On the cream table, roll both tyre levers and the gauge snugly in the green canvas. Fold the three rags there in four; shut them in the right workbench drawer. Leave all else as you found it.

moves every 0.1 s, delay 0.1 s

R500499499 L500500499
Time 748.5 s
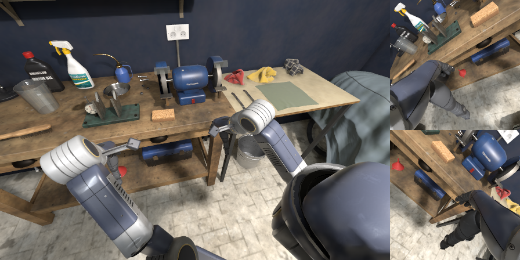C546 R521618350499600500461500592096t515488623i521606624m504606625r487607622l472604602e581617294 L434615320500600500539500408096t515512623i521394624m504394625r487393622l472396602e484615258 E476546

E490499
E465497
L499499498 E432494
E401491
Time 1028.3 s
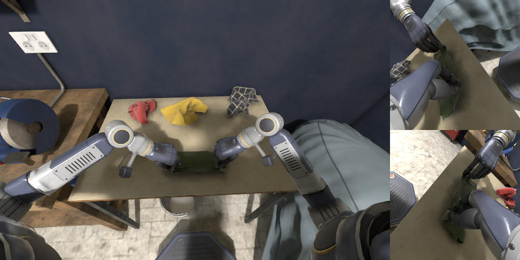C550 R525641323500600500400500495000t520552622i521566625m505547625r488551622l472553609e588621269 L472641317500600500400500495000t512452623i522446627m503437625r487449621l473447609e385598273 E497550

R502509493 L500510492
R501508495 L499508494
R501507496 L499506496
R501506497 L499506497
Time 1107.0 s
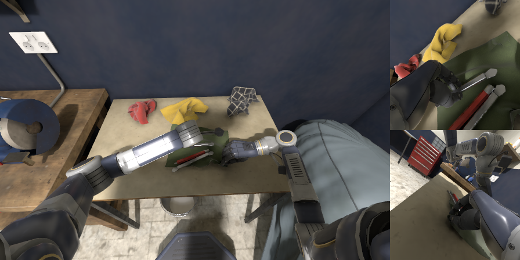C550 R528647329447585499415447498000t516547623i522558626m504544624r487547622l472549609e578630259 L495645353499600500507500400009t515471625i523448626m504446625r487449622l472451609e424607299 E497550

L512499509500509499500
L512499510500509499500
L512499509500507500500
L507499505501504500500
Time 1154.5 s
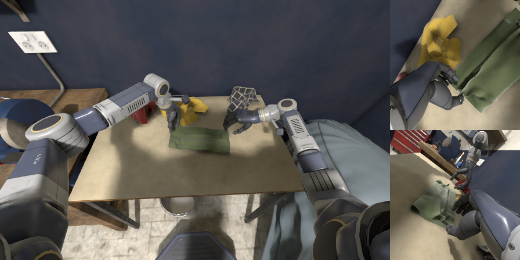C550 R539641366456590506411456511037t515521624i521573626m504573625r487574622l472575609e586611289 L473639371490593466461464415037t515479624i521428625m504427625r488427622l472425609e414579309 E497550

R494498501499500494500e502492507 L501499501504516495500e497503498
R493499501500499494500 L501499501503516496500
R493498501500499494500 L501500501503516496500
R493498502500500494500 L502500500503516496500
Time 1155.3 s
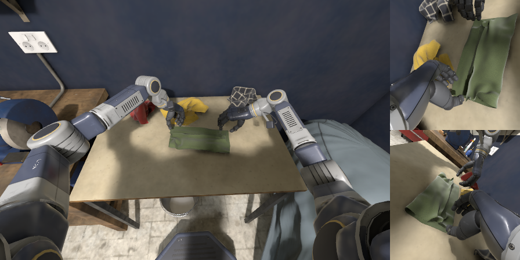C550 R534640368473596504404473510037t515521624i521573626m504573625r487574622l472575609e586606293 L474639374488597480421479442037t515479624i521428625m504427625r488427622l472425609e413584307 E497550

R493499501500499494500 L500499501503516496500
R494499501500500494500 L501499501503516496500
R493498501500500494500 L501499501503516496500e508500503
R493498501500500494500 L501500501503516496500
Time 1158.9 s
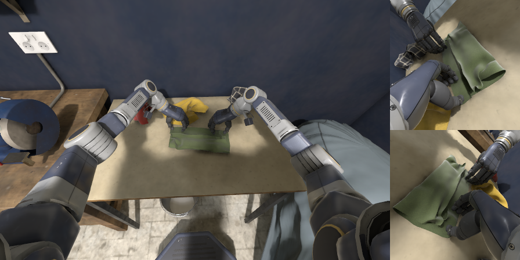C550 R527650372500600501400500509037t515521624i521573626m504573625r487574622l472575609e580602301 L476650377500600500400500509037t515479624i521428625m504427625r488427622l472425609e429588311 E497550

hold
Li500499500
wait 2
Rt500506500i500494500m500495500r500495500l500495500 Lt500494500i500504500m500505500r500506500l500506500
R500501499 Lt500495500
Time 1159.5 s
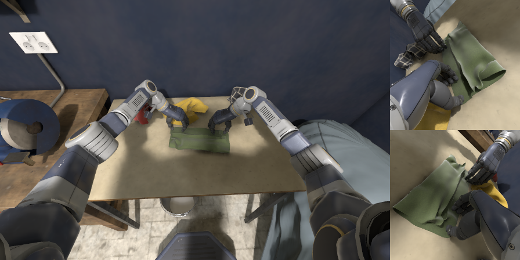C550 R527650372500600501400500509033t515522625i521571626m504571625r487571622l472573609e580602302 L476650378500600500400500509033t515477625i521429625m504429625r488430622l472428609e430588311 E497550

Ri500494500m500495500r500495500l500495500 L499502498t500495500i500504500m500505500r500506500l500506500
Rt500505500i500494500m500495500r500495500l500495500 Lt500495500i500504500m500505500r500506500l501505500
Rt500505500i500493500m500495500r500495500l500495500 Lt500495500i500504500m500505500r500506500l501505500
Rt500505500i500493499m500495500r500495500l500495500 Lt500495500i500505500m500505500r500506500l500505500
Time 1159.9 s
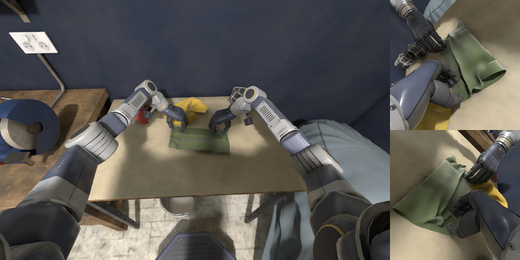C550 R527650372499600501400499509022t515528625i521566626m504564625r487565622l472567609e580602302 L476650378500600500400500509024t515472625i521432626m504435625r488437622l473435609e429588311 E497550

Rt500505500i500491499m500495500r500495500l500494500 Lt500495500i500505500m500505500r500506500l500504500
R501502499t500505500i500497499m500495500r500495500l500494500 L499502498t500495500i500506500m500506500r500506500l500504500
Rt500505500m500495500r500495500l500494500 Lt501494500i500507500m500506500r500506500l500505500
Rt500506500m500494500r500495500l500494500 Lt501494500i500508500m500506500r500506500
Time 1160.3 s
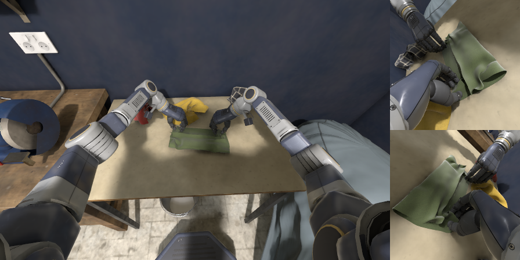C550 R527650372499600501400499509015t515532625i521564626m504560626r487560622l472560609e580602302 L476649377501600500400501509016t515468625i521435626m504440626r488444622l472439609e429588311 E497550

Rt500506500m500494500r500495500l500494500 Lt500494500i500508499m500507499r500506500l500505500
Rt500507499m500495499r500495500l501494500 Lt500494500i500509499m500507499r500506499l500505500
Rt500507500m500498499r500494500l501494500 L497503499t500494500i500509499m500502499r500506499l500505500
R501502499499500499500t500507499r500494500l500494500 Lt500493499l500505500
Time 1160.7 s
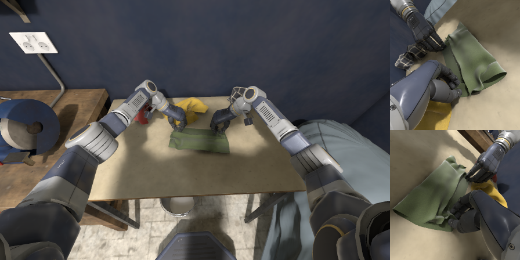C550 R527650372499600501400499509007t515538625i521563625m503558627r487553622l472553610e580602302 L477649377501600500400501509006t515463625i521442626m504443626r488451621l472446609e430588311 E497550

Rt500506500r500494500 Lt500491499i500508499r500502500l500505500
Rt500507499 Li500504499
Lt500494499i500506498m500501500r500499500l501501500
R500501499t500504498i500498499m501496498r500506500l500507500 L497502498t500491497i499509497m500503499l501501500
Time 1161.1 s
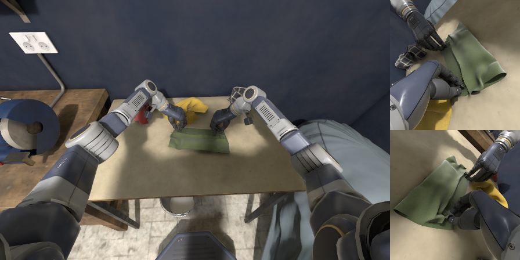C550 R527650372500600500400500509003t515543625i521563626m503559626r487548622l472549610e580601302 L476649378501600500400501509002t515460626i522442627m504443626r488453621l472450609e430588311 E497550

Rt501507497i500495499m501495498 Lt501488495i499512496m500504498
Rt501511495i499493498m501494497 Lt501486494i499513496m500504498
Rm500494498 Lt501486495
hold
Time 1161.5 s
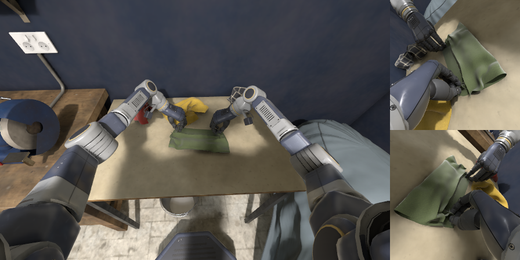C550 R527650372500600500400500509000t515545624i521562625m504559626r487554622l472556610e580601302 L476649377501600500400501509000t515459625i522443627m504444625r488452621l473451609e429588311 E497550

L498503498
hold
R502501499 L497502498
hold
R501502499
hold
R502501499
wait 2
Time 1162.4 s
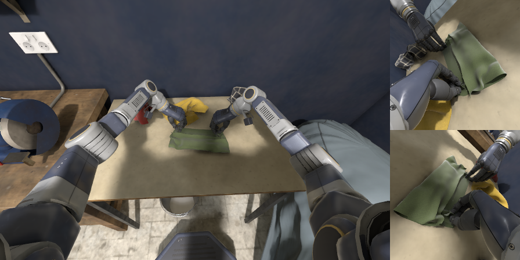C550 R527650372500600500400500509000t515545624i520562625m504558626r487554622l472556610e580602302 L476649377501600500400501509000t515459625i522443627m504444625r488452621l473451609e429588311 E497550

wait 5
L498503498
R501502499
hold
hold
R502499500t501512496i500494498 L497500499t501484494i498514495m501504498
R503496500t502518492i500490497m501492497 L496498499t502477491i498517494m501506498
R503494500t502519492i500489497 L496496499t502476490i498518493
R503492500 L496494499m500507497
R502489500 L497490499
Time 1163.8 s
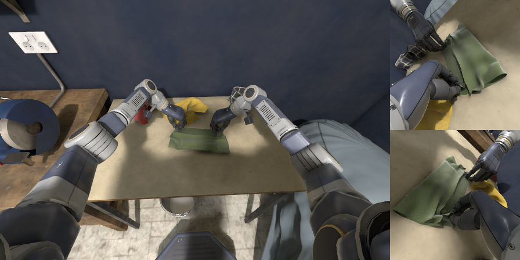C550 R528648372500600500400500509000t515546624i521561625m504559626r487554622l472556610e580601302 L476648377501600499400501509000t515456624i521443627m504443626r488452621l473451609e429587311 E497550

R501486500 L497486499
R501484500 L497484500
R501484501t502519491 L497485500
R501490500 L497490500
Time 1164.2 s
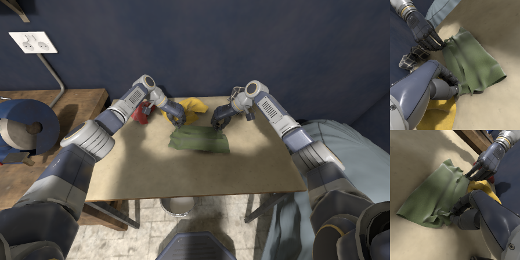C550 R528643373500600500400500509000t515546624i521561625m504559626r487554622l472556610e581599303 L476643378501600500400501509000t514455624i521444627m503444626r488452621l473451609e427585311 E497550

R501496499
hold
L498500498
hold
hold
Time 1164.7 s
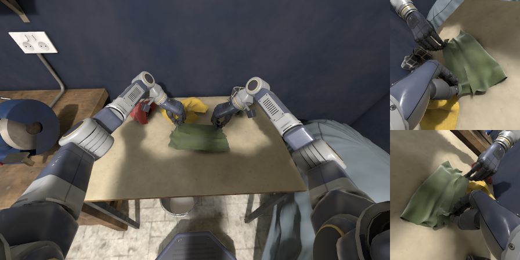C550 R528641373500600500400500509000t515546624i521561625m504559626r487554622l472556610e581598303 L476641378501600500400501509000t514455624i521444627m503444626r488452621l473451609e427585311 E497550

R501504499 L497504499
R501509499 L497509499
R501512499 L498512498
R501512499 L498512498
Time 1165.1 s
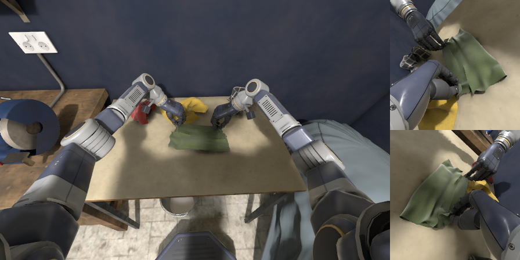C550 R528645373500600500400500509000t515546623i521561625m504559626r487554622l472556610e580600303 L475645378501600499400501509000t514455624i521444627m503444626r488452621l473451609e429586311 E497550

R501511499 L498511499
R501510499 L498510499
R501507499 L498506498
L498503498
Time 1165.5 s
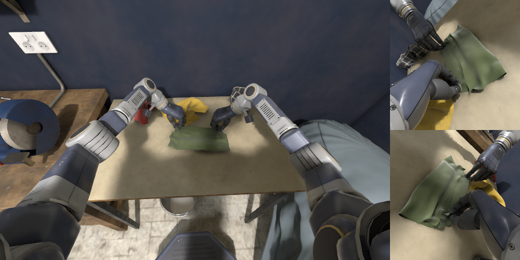C550 R528648373500600500400500509000t515546623i521561625m504559626r487554622l472556610e579601302 L475648378501600500400501509000t514455624i521444627m503444626r488452621l473451609e430587311 E497550

hold
hold
Rt502518492 Lt504481491m501507497
Rt501508496i499495498m500497498r500505500l500505500 Lt503491495i500509496m501501498r499494501l498494501
Rt500489500i500505500m500507499r500512500l500510500 Lt502510500i501491500m501491500r499485501l498483501
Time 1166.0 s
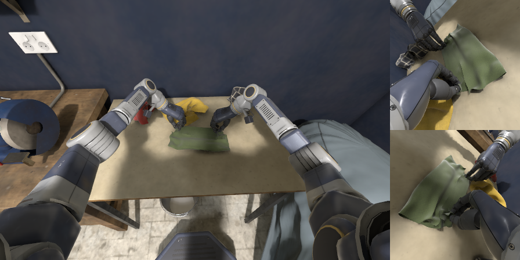C550 R528649373500600500400500509000t515546624i521561625m504559626r487555622l472557610e579601302 L475649378501600500400501509000t514455624i521444627m504443626r487451621l472450609e431587311 E497550

Rt500476501i500511500m500513499r500515500l500517500 Lt501523501i500489499m500487500r499475502l499477501
Rt500473501i500512500m500514499r501510499l500512500 Lt501526501i500483499m500485500r500482500l501480499
Rt499482501m500509500r500510500l501510500 Lt500518501r501491499
Ri500503500r500506500 Lt500507500m500495500r501496499l501495499
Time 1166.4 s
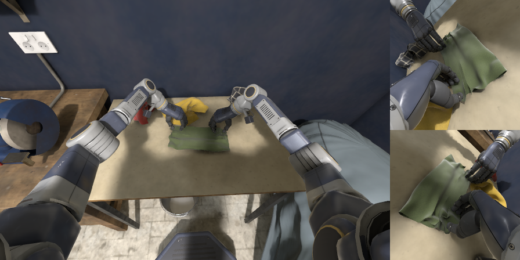C550 R528649373500600500400500509036t515521624i521573625m504573625r488570621l472573610e579601302 L475649378500600500400500509036t515479624i521428626m504428625r487429622l472426609e430587311 E497550

Rt500499500 Lt500501500i500498500
hold
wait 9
R500498499 L499498498
R500492498 L500491497
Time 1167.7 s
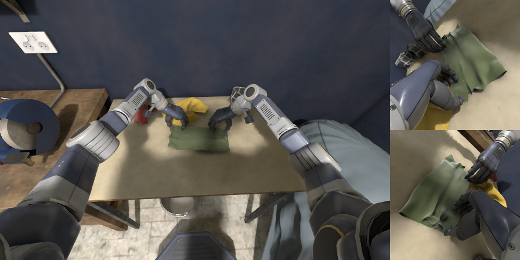C550 R528649373500600500400500509038t515520624i521573625m504574625r487574622l473575610e579601302 L475649378500600499400500509039t515480624i521426626m504427625r487426622l472424609e430587311 E497550

R500485498 L500484497
R500482498 L500481497
R500483498e504492504 L500483497
R500489498 L500489497
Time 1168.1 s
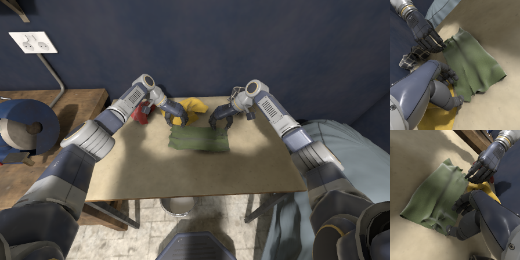C550 R528641373500600500400500509038t515520624i521573625m504574625r487574622l473575610e581598303 L475641378500600500400500509039t515480624i521426626m504427625r487426622l472424609e427586311 E497550

hold
hold
hold
R496500496500499500500t500509500i500492500m500492500r500491500l500494499 L503500495500499500500t500491500i500509500m500508500r500509500l500508500
R492500494500498500500t500512500i500489500m500488500r500488500l500490499 L506500491500498500500t500488500i500512500m500512500r500513500l500512500e493502497
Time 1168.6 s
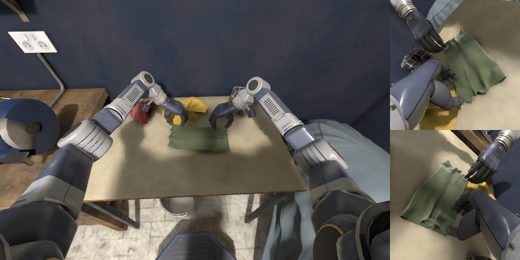C550 R528641372500600500400500508035t515522624i521572625m504572625r487572622l473574610e582598303 L476641377500600499400500508035t515478624i521428626m504428625r487428622l472426609e426586310 E497550

R491500492500497500500t500512500i500488500m500488500r500487500l500489500 L507500490500498500500t500488500i500513500m500512500r500513499l500512500
R491500492t500503500i500496500m500498500r500495500l500494500 L507500490500498500500t500497500i500502500m500502500r500506499
R491501493500498500500t500506498i500497499m500499499r500496500l500494500 L508501490500498500500t500494498i499504498m500501499r500504500l501505500
R492500494500498500500t500502500i500497500m500496500r500497500l500497500 L508501491500498500500t500498500i500504500m500504500
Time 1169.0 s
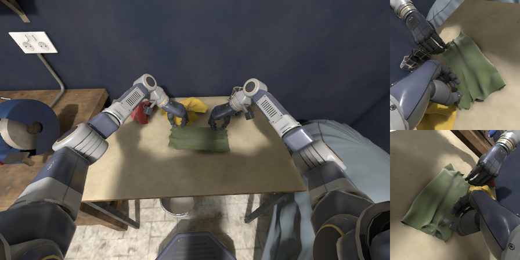C550 R524642370500600500400500505016t515532624i521562625m504563625r487561622l473564609e581599302 L479641374500600499400500506016t515468624i521438626m504437625r487440621l472437609e422589308 E497550

R492500493500497500500t500503500i500496500m500495500l500497500 L508501490500498500500t500497500m500505500r500502500
R491500492 L507500490501497500500t500499501m500504500l500501500
R491500492500498500500t500503499l500499500 L507500490t500496499i500503499
R492500493500497500500t501511497i500494498m500497499 L508500491500498500500t501488496i499507497m500503498
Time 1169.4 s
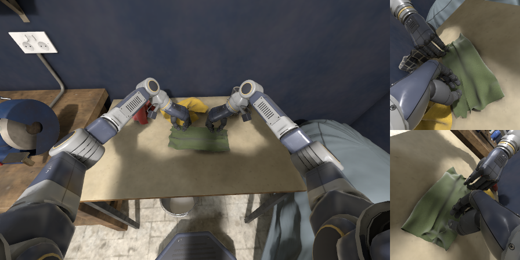C550 R521642367500600500400500502008t515535624i521558625m504559625r487558622l472561609e580600302 L482642370500600500400500502008t515465624i521443626m504442625r487442621l473440609e419591306 E497550

R492501493t500501500i500499500m500499500 L508501491500498500500t500499500i500499500m500501500
R492502494500498500500t500506498i500497499m500498499 L507501491500498500500i500498501
R495505495t499495502i500503501m500501501 L504504493m500499501
R498508497t500501500i500499500m500499500 L501508496i500499500
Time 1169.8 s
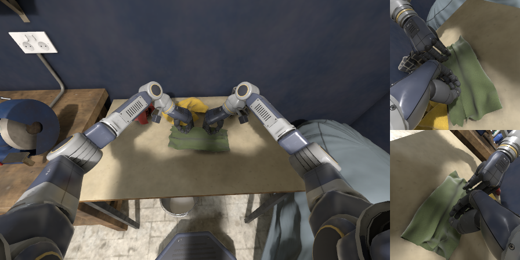C550 R517643365500600500400500498000t515541622i521555624m504557625r487558622l472560609e579602302 L485643367499600500400499499004t515462624i521443625m504443625r487442621l473440609e418593305 E497550

R500509498t501506498i500497499m500498499 L500510498
R500510498t500497501i500501501m499500500 L500510498
R500510498m500501501 L500510498
R500509498t499494502 L500509498
